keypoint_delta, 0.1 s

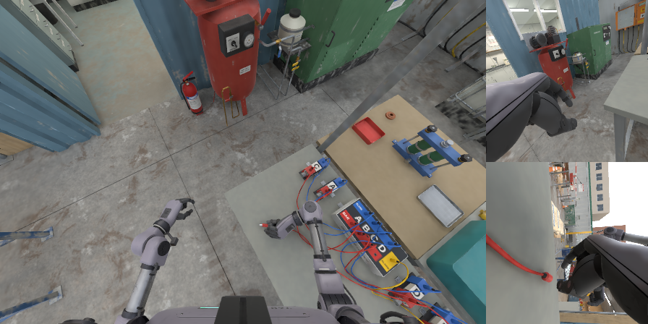R 118 845 -3, -74 64 20, -43 -24 -87, 13, tips 15 27 125, 22 66 126, 5 44 74, -11 40 66, -27 38 60. L -240 778 82, 40 89 23, -6 28 -96, 12, tips 15 -27 125, 22 -65 125, 5 -44 74, -11 -40 66, -27 -38 60. Base. Head 0 69. Camera 893, 0 93 36, 100 0 0

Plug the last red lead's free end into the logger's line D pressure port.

R501518503499500498499500498t500499500i500500500m500500500r500500500l500500499 L500500500t500500500i500501500m500500500r500500500l500500500 B500500500
